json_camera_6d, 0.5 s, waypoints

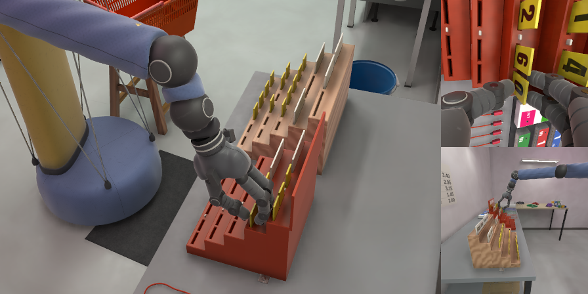R 56 130 1139, 41 74 54, 86 -11 -50, 15, tips 0 -11 176, 15 26 179, -15 26 178. Base. Camera 1054, -4 -72 -69
{"arm": {"position": [0.056, 0.130, 1.139], "rotation": [0.313, -0.663, 0.680, 0.858, -0.109, -0.502], "gripper": 0.015, "thumb": [0.000, -0.011, 0.176], "index": [0.015, 0.026, 0.179], "middle": [-0.015, 0.026, 0.178]}, "base": [0.000, 0.000, 0.000]}

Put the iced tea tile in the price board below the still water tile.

{"arm": {"position": [0.054, 0.110, 1.122], "rotation": [0.313, -0.663, 0.680, 0.858, -0.109, -0.502], "gripper": 0.014, "thumb": [0.000, -0.010, 0.176], "index": [0.015, 0.027, 0.179], "middle": [-0.015, 0.027, 0.178]}, "base": [0.000, 0.000, 0.000]}
